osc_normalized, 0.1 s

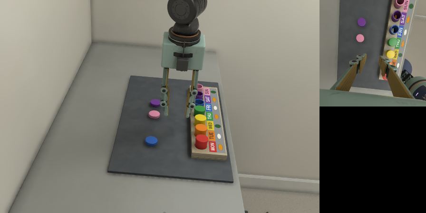R 637 12 106, 2 -5 -100, -84 -55 1, 53. Base. Camera 103 904 766, 47 -70 -54, -80 -59 7

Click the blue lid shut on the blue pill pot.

[0.030, 0.136, -0.033, 0.008, 0.008, -0.001, 0.40, 0.000, 0.000, 0.000]
